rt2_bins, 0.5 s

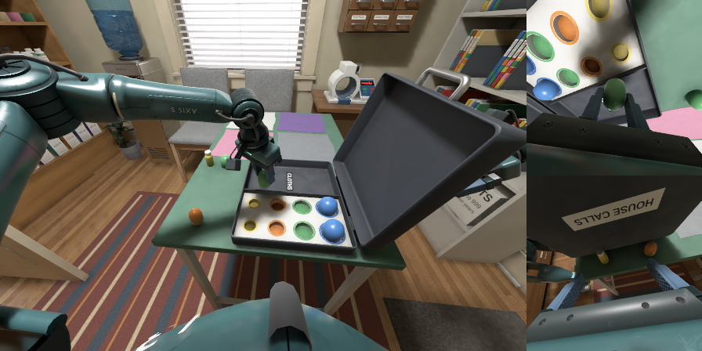R 479 -358 138, 1 77 -63, 100 -1 0, 110. L 498 41 95, 19 -17 -97, 63 78 -1, 37. Base. Head 6 40. Camera 114 8 420, 76 7 -65, 10 -100 0

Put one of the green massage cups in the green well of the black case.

0 128 128 128 128 128 128 0 103 55 123 129 128 96 170 128 128 128 128 128
